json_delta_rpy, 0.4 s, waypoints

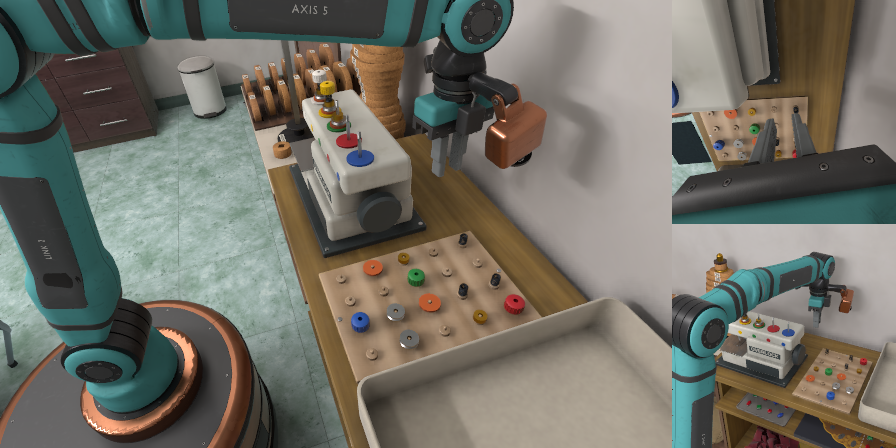R 691 -246 159, 0 0 -100, 100 -5 0, 23. Camera 300 -634 530, 32 67 -67, 87 -49 -8

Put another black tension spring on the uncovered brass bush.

{"arm": {"position": {"x": 19.0, "y": -44.4, "z": -100.2}, "rotation": {"roll": 0.0, "pitch": 0.1, "yaw": -3.6}}}
